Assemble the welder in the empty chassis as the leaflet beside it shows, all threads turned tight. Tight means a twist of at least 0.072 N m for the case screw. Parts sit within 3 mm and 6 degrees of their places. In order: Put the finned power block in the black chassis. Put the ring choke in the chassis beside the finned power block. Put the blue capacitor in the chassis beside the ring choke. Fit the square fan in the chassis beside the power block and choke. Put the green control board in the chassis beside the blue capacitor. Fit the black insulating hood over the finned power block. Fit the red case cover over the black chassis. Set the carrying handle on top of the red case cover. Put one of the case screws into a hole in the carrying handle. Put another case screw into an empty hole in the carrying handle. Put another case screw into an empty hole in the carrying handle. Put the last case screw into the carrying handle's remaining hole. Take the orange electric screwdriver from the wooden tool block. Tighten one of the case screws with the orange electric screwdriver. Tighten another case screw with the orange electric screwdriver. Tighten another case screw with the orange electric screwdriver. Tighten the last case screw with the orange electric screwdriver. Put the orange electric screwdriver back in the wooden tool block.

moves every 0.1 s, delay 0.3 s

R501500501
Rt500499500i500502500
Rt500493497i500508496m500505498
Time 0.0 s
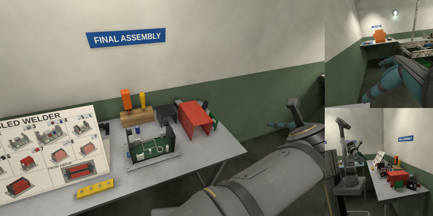C539 R597574319510562578599497490080t513490603i518589604m503590605e496565252

Rt499487493i500515491m500512493
Rt500483489i500517489m500514491
Rt499486489i500516488m500513490
Rt499491492i500509492m500511491
Ri500505493
Rt501498498
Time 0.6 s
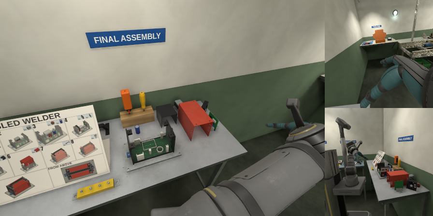C539 R597574319510562578599497490080t512478597i518600599m503600600e496565252

Ri500502498
R500498501
R500493501e500493500
R501485501e500484500
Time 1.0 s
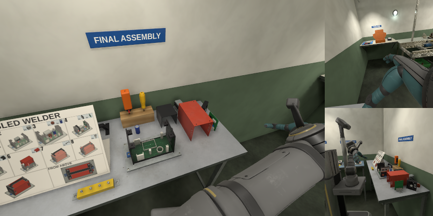C539 R597574319510562578599497490080t512469590i518609590m503610591e496565252

R501476501e500476500
R501470501e501473501
R501468501e501473501
R501471501e501474501
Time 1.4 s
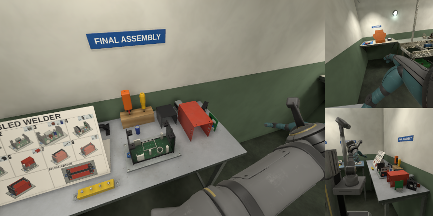C539 R596572319510562578599497490080t513469589i518610590m503611591e496564252

R501474501e500475500
R500476501e500475500
R500476501e500475500
R500476501e500475500
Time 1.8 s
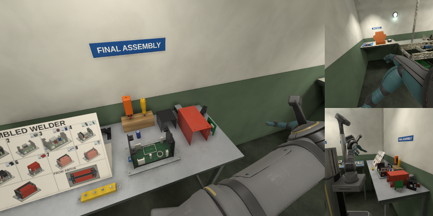C540 R598572316508562578600497493080t513469589i518610590m503611591e500566247

R501475501e500475500
R501476501e500475500
R501477501e500475500
R501482501e499476499
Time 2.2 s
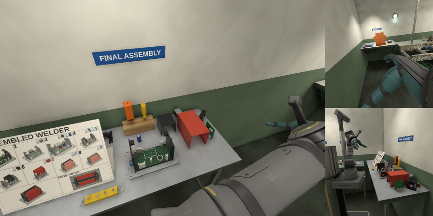C539 R595573314508562578600497492080t513469589i518610590m503611591e497565245

R501488501e499483499
hold
hold
hold
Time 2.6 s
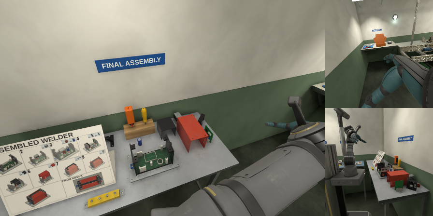C539 R596570318509562578600497491080t513469589i518610590m503611591e497563249

R504501509t500503503i500496503m500496503
R508504519498499500500t500509508i500490508m500491508
R513507532495496501500t500511508i500488509m500488509
R516508542491492501500t500509506i500488508m500488508
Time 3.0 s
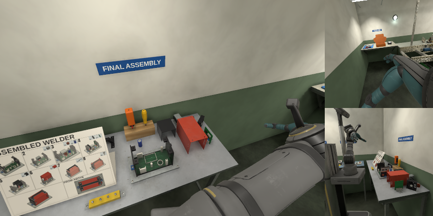C539 R597575319509562578600497491080t513469589i518610590m503610591e498567251

R518511551487489501500t500506504i500488508m500487508
R517514556485487500500t500504502i500489506m500488505
R512517560484486499500t500504502i500488504m500488503
R505519560483485499500t500505503i500485503m500489501
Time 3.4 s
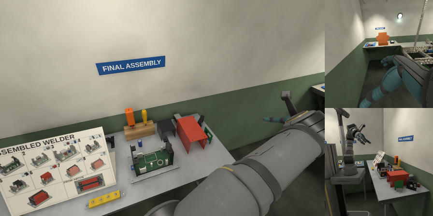C539 R601578330503567574600498498080t513480598i518597600m503597601e505561254

R495521559483485498500t500507504m500494501
R485524556483485497500t500507503i500495499m500494500
R474526551483485497500t500511503i500500499m500495500
R466526545484486496500t500512502i500500499
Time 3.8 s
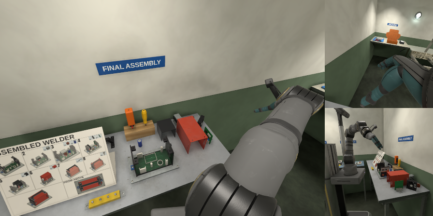C539 R605585350492581558599499515080t513485601i518580607m503583605e523553263

R459526540487488497500t500508501
R454527536491492497500t500504500
R451528533495495498500t500499500
R449529531t500505501i500496501m500498500
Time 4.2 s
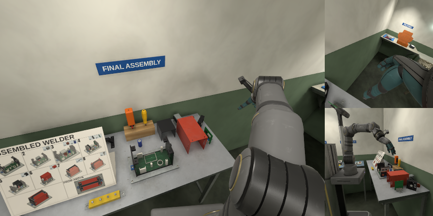C539 R595594367487592538595500532067t513498605i518577605m503578605e538551269

R449529531t500501500i500500501m500500501
R450529531t500503500i500498500m500499500
R451530531t500509500i500493500m500496500e519514533
R451531532t501519500i500487500m500493499
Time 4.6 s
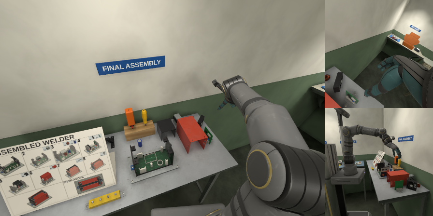C539 R578604378487594531592500538062t513501605i518576605m503576605e549552273

R453532533t500498499i500504500m500502500
R454533534
R457535535
R458537536
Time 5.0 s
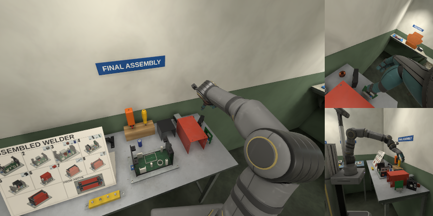C539 R560615389487594531592500538044t513513606i518567606m503572605e555557284

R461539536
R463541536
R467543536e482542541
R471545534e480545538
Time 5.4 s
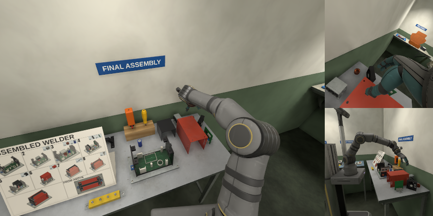C539 R545628402487594531593500538062t513502604i518577606m503577605e555566301

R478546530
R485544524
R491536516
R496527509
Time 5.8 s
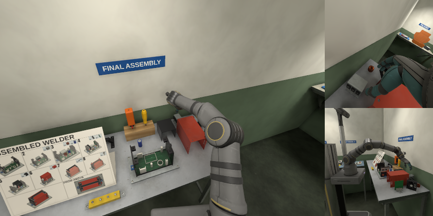C539 R533643414487594531593500538063t513502604i518577606m503577605e548581316

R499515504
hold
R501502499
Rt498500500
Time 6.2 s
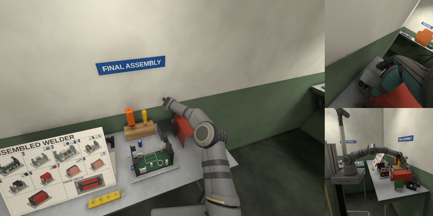C540 R530655420487594531592500538063t514502604i518577606m504578605e543592323

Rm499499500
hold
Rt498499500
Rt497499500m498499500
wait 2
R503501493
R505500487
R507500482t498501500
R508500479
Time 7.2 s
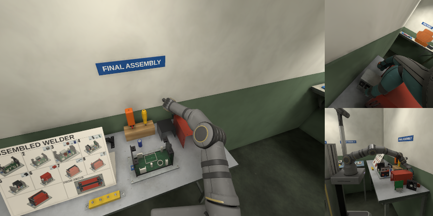C540 R529657420487594531592500538064t513501604i518577606m504578605e542593323

R508500478m498499500
R508499479
R508499480e512485490
R507499482m499499500
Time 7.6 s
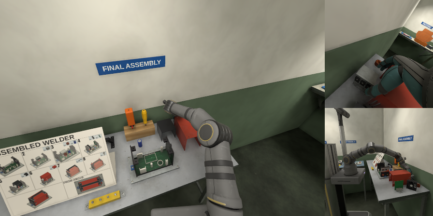C540 R531657415487594531592500539063t513501605i518577606m504578605e545589321

R505500487
Rm499499500
R501500503
R499500512t498500500
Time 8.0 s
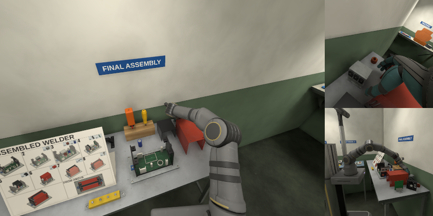C540 R532656410487594531592500539063t513501605i518577606m503577605e548583318

R495500522t499500500
R493499527t501500500m501500500
R493500525m501501500
R495500520
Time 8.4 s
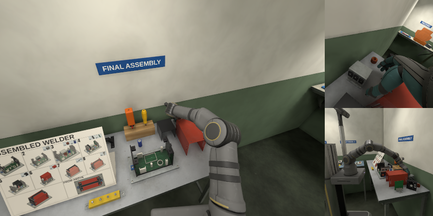C539 R532657411487594531592500538063t511501605i518577606m502577605e548584318

R497500512t501500500
hold
hold
hold
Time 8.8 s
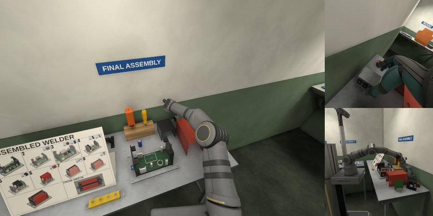C539 R530657419487594531592500538063t512502605i518577606m503577605e544592323

hold
hold
hold
R501498501
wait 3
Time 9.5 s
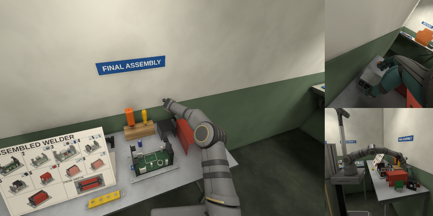C539 R530657420487594531592500538063t512502605i518577606m503577605e543593323

R500505500
R500511501501501500500
R500516503
R500519503
R500517503
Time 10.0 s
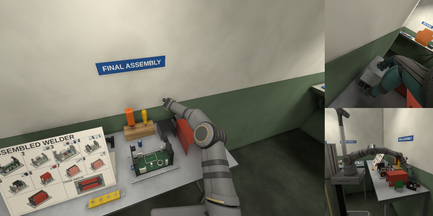C539 R530656420487594531592500538063t512502605i518577606m503577605e543593323

R500515502
R500508502
R500504501
hold
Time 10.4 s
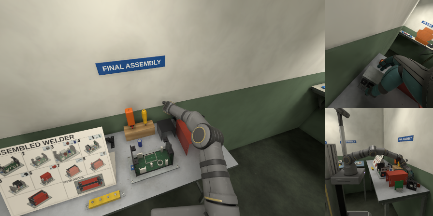C539 R530663421487594532593500537063t512502605i518577606m503577605e541597325

hold
Rt500504500i500496500m500495500
hold
Rt500504500i500496500m500495500
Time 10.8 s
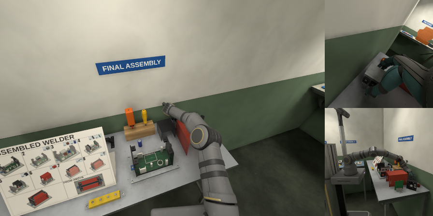C539 R530665422487594532593500537063t512502605i518577606m503577605e541599325

Rt500504500i500496500m500495500
Rt500504500i500496500m500495500
Rt500504500i500496500m500495500
Rt500504500i500496500m500495500
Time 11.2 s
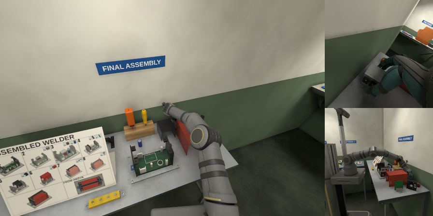C539 R529665422487594532593500537054t513505605i518573606m503572605e541599325

Rt500504500i500496500m500495500
Rt500504500i500495500m500501500
Rt500504500i500495500m500501500
Rt500499500i500499500m500499500
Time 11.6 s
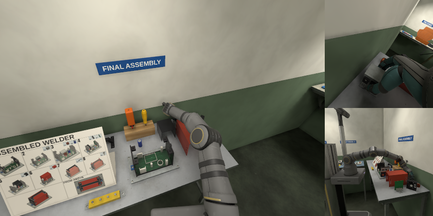C539 R530665422487594532593500537045t513510605i517568606m503567605e541599325

Rt501510499i500493499m500495499
Rt502522495i500486497m500491498
Rt502530492i500480495m500489497
hold
Rt502529491i499479495m501488497
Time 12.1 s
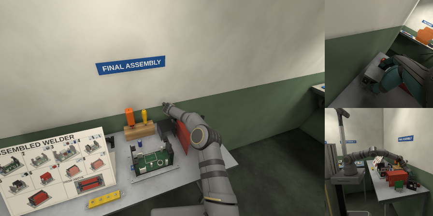C539 R530665422487594532593500537041t513512605i518566606m503566605e541599325

hold
Rt503529491
R501496500
R501492500
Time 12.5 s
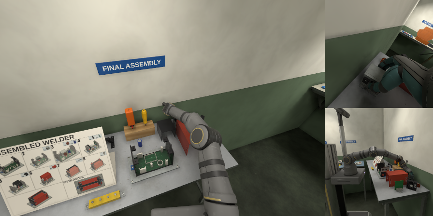C539 R529665422487594532593500537038t512514604i518565605m504565605e541599325

R501487500
R501485499
R501487499
R501491499
hold
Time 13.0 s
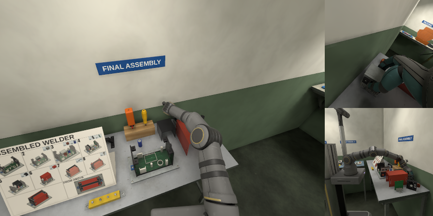C540 R530663422487594532593500537038t513514604i518564605m504565605e541598325

hold
R500499500
hold
hold
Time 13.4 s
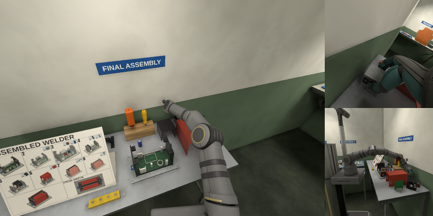C539 R530660422487594532593500537038t513514604i518564605m504565605e541596324

hold
R501490499
R500481499500498500500e506493498
R497468497500495500500
R494459495500491500500
R489455490500487500500
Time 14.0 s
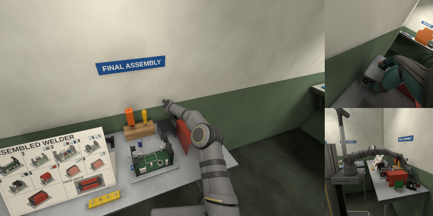C540 R530659422487594532593500537038t513514604i518564605m504565605e541596324

R485456486500483501500
R480461481500480501500
R476466477500478500500
R473473472500477500500
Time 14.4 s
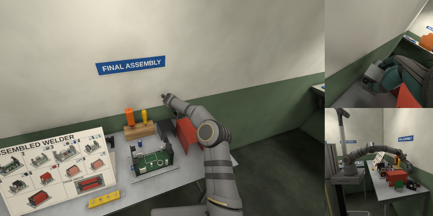C540 R527645419484594530588500548038t513514604i518564605m504565605e544588321

R471480469500477500500e514475477
R470488466499478500500
R470494464499478500500
R471499463499478501500
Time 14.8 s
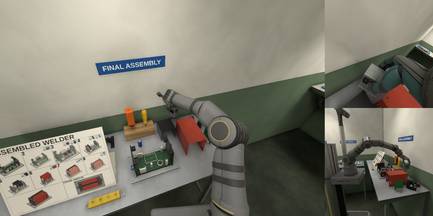C539 R518634411476594525572500570038t513514604i518564605m504565605e549576313

R472503462500478501500
R473507462500478501500
R474510462500478500500e509490485
R476512462499478500500e509493488
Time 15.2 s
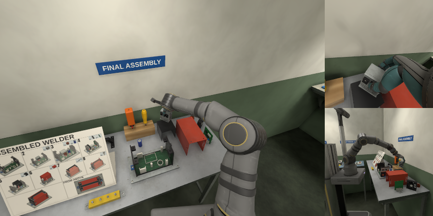C539 R507632398470594517551500586038t513514604i518564605m504565605e553569305

R478514463499478500500
R480514465499479500500
R482514467499481501500
R484515467499481501500
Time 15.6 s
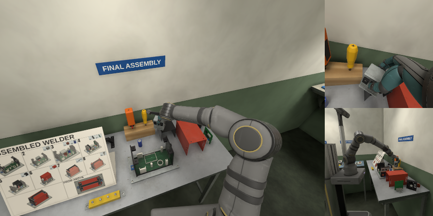C539 R497636385467594509526500597038t513514604i518564605m504565605e555565299

R486517466500481500500e508500495
R487519463500480500500t504530491m500488497
R488520461500480500500
R490520460499481500500
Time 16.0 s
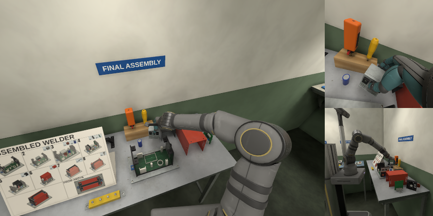C539 R490642372465594500502501600038t513514604i518564605m504565605e557563296

R493520462499484500500
R496517469499489500500e494494493
R499515477e494495495
R501514487500497500500e501502503
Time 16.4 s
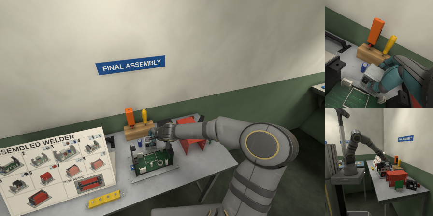C539 R486649358466594492478501598038t514514605i517564605m504565605e559562294

R501514494e508508511
Re508508510
R500504500e504505505
Re501501501
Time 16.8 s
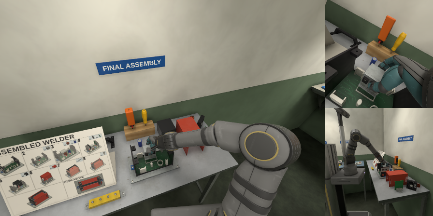C539 R485654351467594489471501596038t514514605i517564605m503565605e558561293

Re499500500
hold
hold
Rt501530491
hold
